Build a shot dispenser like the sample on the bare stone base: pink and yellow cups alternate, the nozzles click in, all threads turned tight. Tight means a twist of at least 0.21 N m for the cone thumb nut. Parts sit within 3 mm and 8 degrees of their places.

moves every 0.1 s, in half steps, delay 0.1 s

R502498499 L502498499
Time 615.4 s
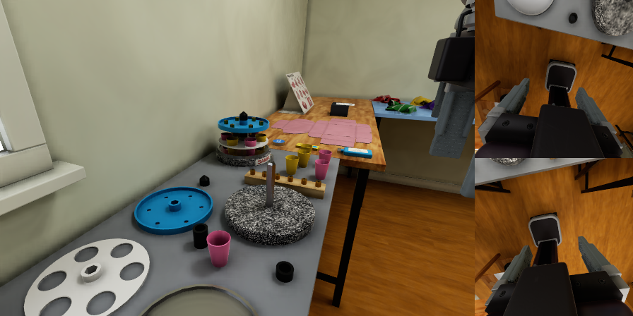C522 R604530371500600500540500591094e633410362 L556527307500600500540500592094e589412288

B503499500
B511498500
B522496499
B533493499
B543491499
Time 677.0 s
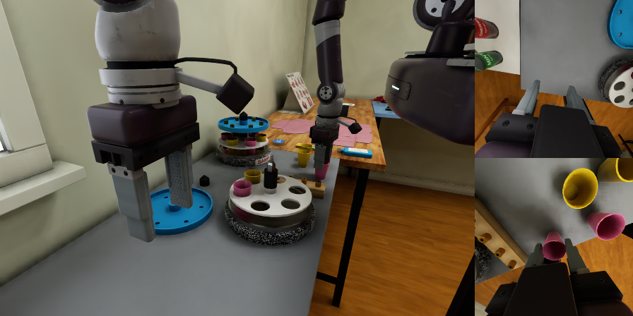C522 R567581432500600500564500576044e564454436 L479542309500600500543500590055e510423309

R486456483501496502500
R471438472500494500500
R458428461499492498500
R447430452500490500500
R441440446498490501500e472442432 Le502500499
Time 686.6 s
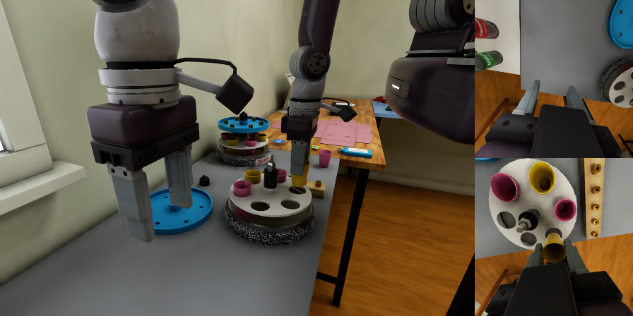C522 R535561381500600500542500591043e553436385 L479542309500600500543500590055e510423309

R500514500
R500528500
R501538502
R503540500
R504536502
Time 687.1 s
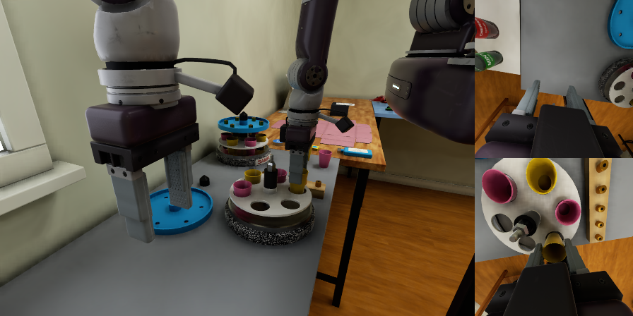C522 R535569381501600500542500591043e549443384 L479542309500600500543500590055e510423309

R503528500
R503522500
R503516500
hold
hold
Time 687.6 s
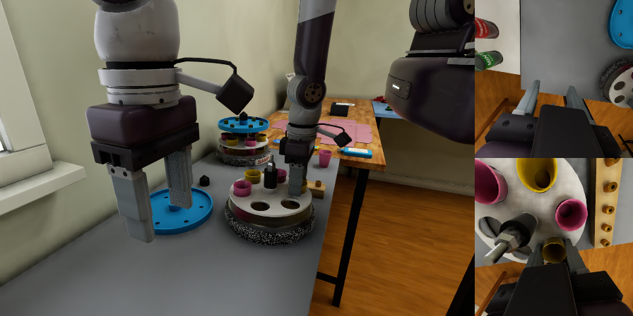C522 R535574381500600500542500591043e547448384 L479542309500600500543500590055e510423309

R501500502500500500512
hold
hold
hold
R503496500
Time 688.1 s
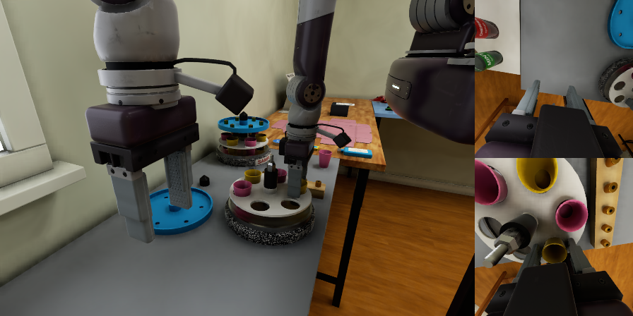C522 R535574381501600500542500591055e547448384 L479542309500600500543500590055e510423309

R503474500
R506452508
R525456539
R545470571500500500503e536472558 Le498500501
R556482590e550482572 Le497500502
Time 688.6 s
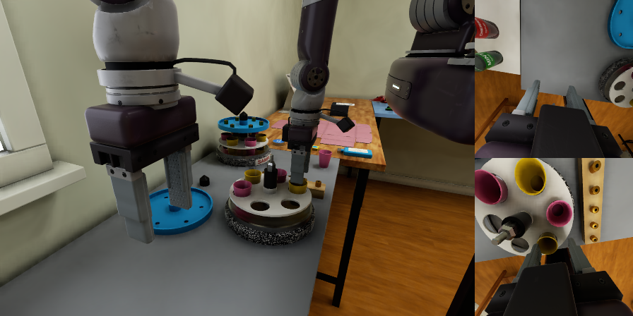C522 R539566389500600500542500591057e552440391 L479542308500600500543500590055e510423309

R559488595500500500500e557490575 Le496500501
R561492594
R559496595
R558502594
R556506595
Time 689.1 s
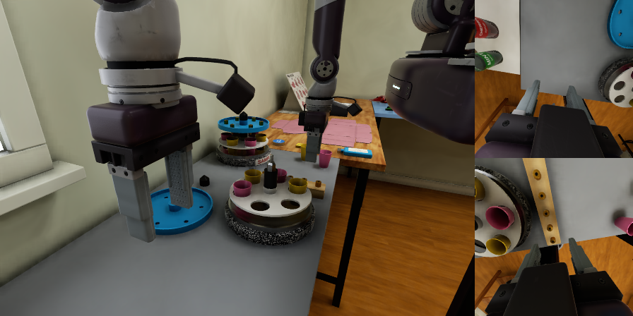C522 R555565415500600500542500591058e561438413 L479542309500600500543500590055e509422309

R556508598
R556510598
R556514595
R555518596502500499503
R553518594
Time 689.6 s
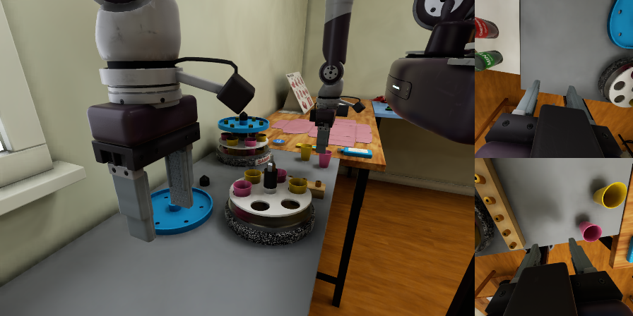C522 R569569440499600499542501591061e574442436 L479541309500600500543500590055e510422309

R551518587
R538522566
R524526542
R511516519
R503504505
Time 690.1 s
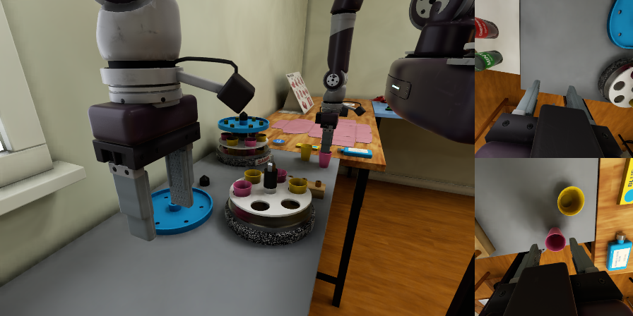C522 R578575455500600499542501591061e582449448 L479541309500600500543500590055e510422309

Re504504492 Le507504500
Re503502491
Re506504484
Re505504487
hold
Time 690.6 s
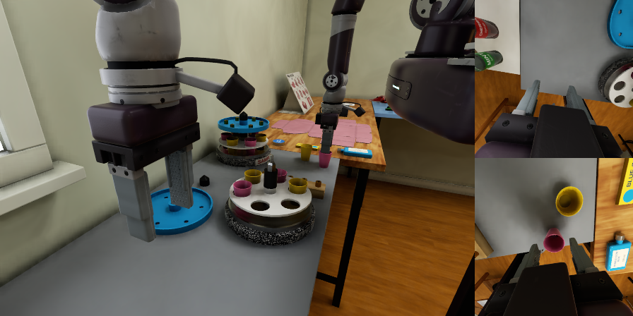C522 R578575455500600500542500591061e582449447 L479541309500600500543500590055e511423309

hold
R500512500500500500497
R503524500500500500495
R503526500
R502522499
R500514497
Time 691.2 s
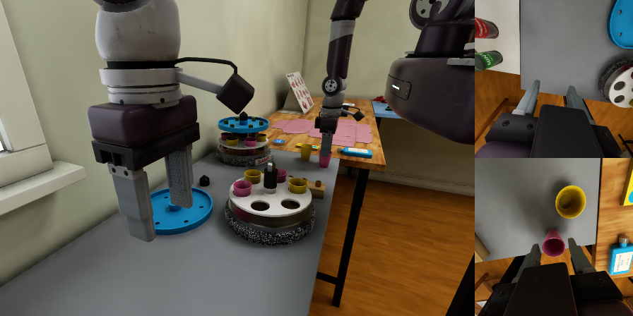C522 R578580456500600500542500591056e582454447 L479541309500600500543500590055e510423309

hold
R502498499
R503498500501500502486
hold
R502498499
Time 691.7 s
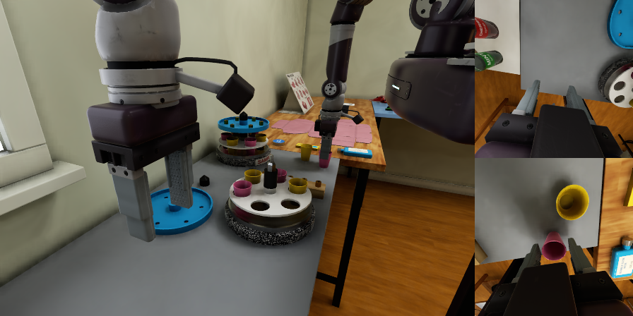C522 R578581455500600500542500591044e582455447 L479541309500600500543500590055e510423309

hold
hold
hold
R494478487
R486456473
R477438453
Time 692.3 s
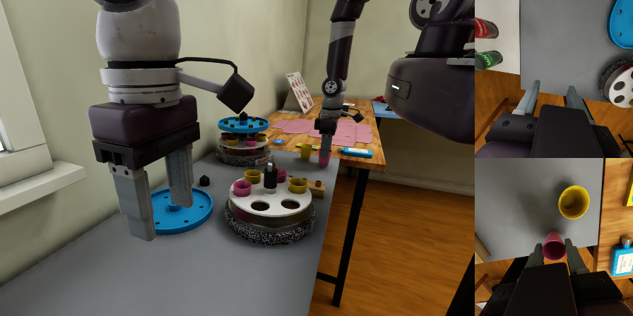C522 R576577453500600500542500591044e581450444 L479541309500600500543500590055e511423309

R467430435
R461426427
R461428423
R457438418
R457448413
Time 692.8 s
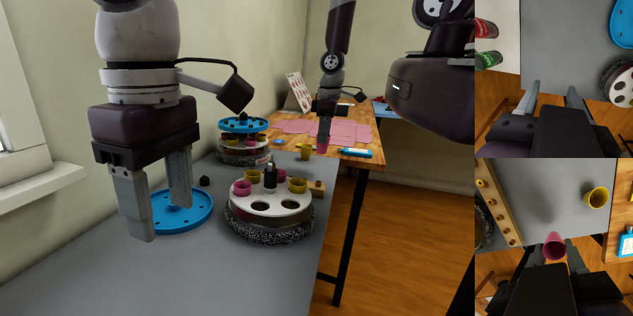C522 R565558434500600501542499591044e574432426 L479542309500600500543500590055e510423309

R454460410
R454472405
R451486402e437484434 Le502500499
R451496402e441494429
R451500402e453502425
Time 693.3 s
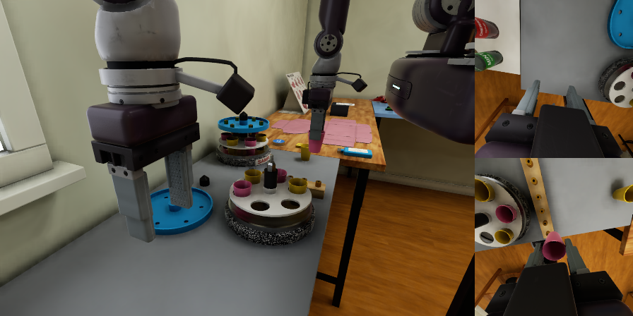C522 R551551409500600500542500591044e563425406 L479542309500600500543500590055e511423309

R449500402e472506422
R445498400500500500500e487510421 Le500502500
R446498398
R448500400
R447506403
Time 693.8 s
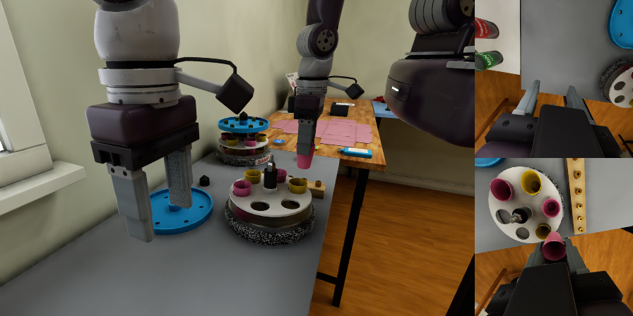C522 R537551382500600501542499591044e558427385 L479541309500600500543500590055e511423309

R450518411
R458530422
R475540454
R493542483
R502528499
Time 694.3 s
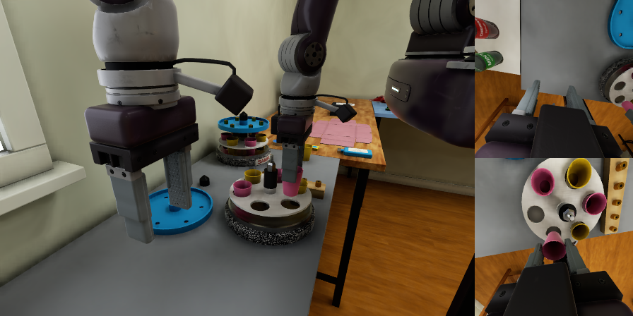C522 R528559366501600501542499591044e551437375 L478542309500600500543500590055e511423309

R504510502
hold
hold
hold
R506518501
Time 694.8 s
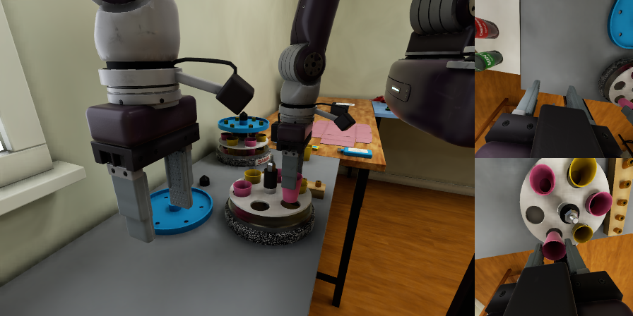C522 R528561366500600500542500591044e551438375 L479542309500600500543500590055e511423309

R508538501
R506544501
R504542502
R503532500
R503520500
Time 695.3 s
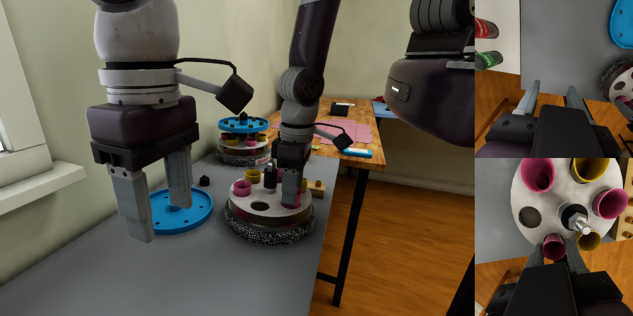C522 R529572366500600500542500591044e547447373 L478542309500600500543500590055e511423309

R503508500
R504502502
hold
hold
R503500500500500500511
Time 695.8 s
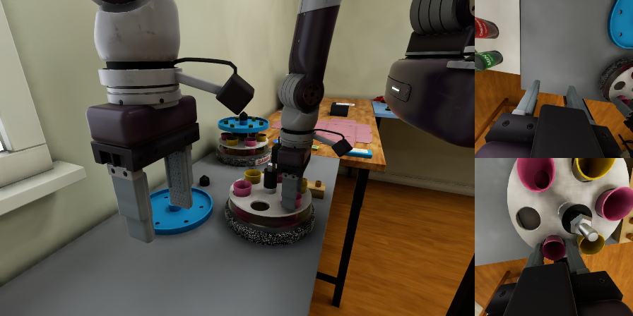C522 R529573366500600500542500591044e547448373 L479542309500600500543500590055e511423309

hold
hold
hold
R503484500
R503462500
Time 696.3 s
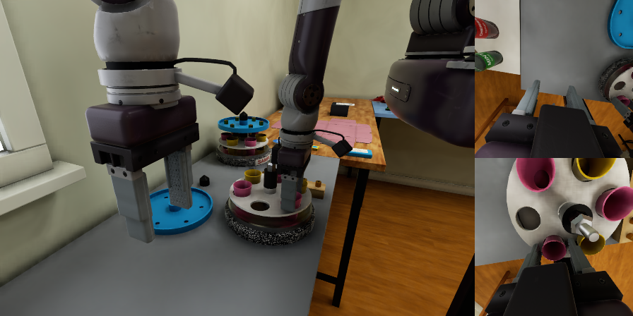C522 R529572366500600500542500591055e547448373 L479542309500600500543500590055e511423309

R509448516500502500500
R517448542500504500500
R525464568500506500500
R532482588500506500500
R537494599500506500503
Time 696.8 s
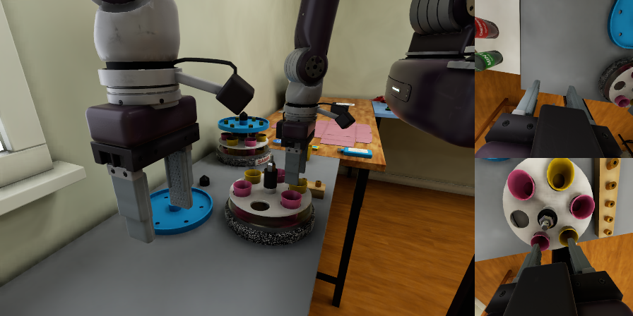C522 R533561379500600500545501589055e551437383 L479542309500600500543500590055e511423309

R539498602502508499500
R538498600502508499500
R538498600502508499500e523498579 Le498500501
R538500600500508500500e537502581 Le497500502
R538500603500506500500
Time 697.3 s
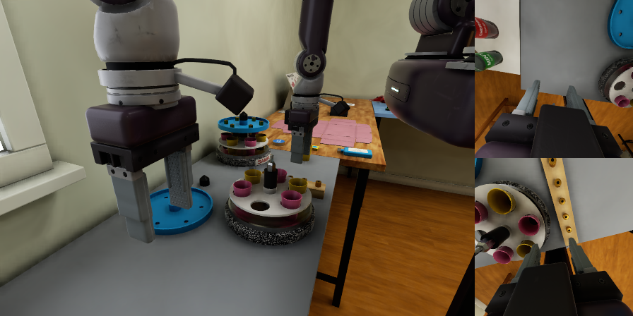C522 R542561406500600500552500586058e555435404 L479542309500600500543500590055e511423309

R538498603500506500503
R536500601500506500500
R536502601500508500500
R536506601501508502500
R536510601503508500500
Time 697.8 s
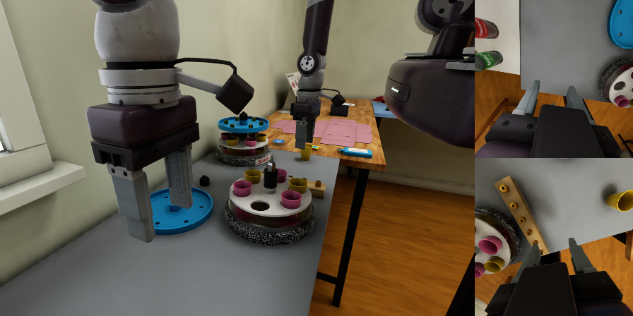C522 R552562433500600500557500582061e563436426 L479542309500600500543500590055e511423309

R538514600502506499500
R538518600500506500500
R536524601500508500500
R536528597502508499500
R535528593503506500500
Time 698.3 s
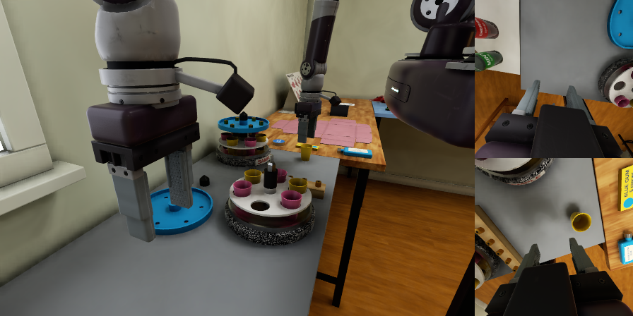C522 R561568460500600499562501578061e572443445 L479541309500600500543500590055e511423309

R529528577503506500500
R521532551
R513526525
R504512509
R501502502
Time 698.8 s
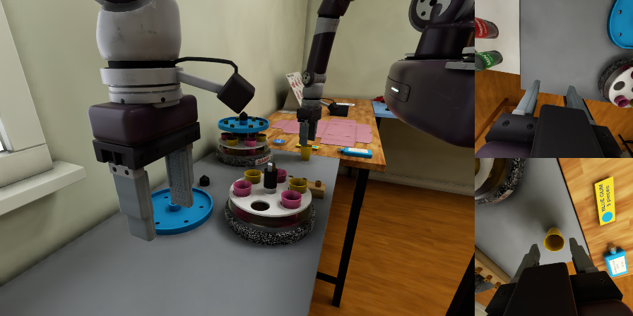C522 R565575472500600499564501577061e576451453 L479541309500600500543500590055e511423309

hold
hold
hold
R502512499500500500497
R502526499500500500495
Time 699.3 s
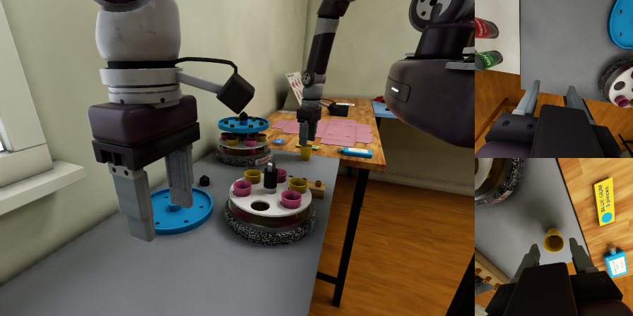C522 R565576472500600500564500577058e576452453 L479541309500600500543500590055e511423309

R502530499
R500526497
R500514497
hold
hold
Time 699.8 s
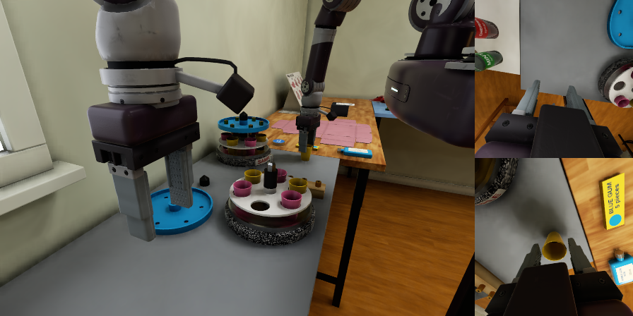C522 R565581472500600500564500577056e575457455 L479541309500600500543500590055e511423309

R502498499500500500486
hold
hold
hold
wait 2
R497478492
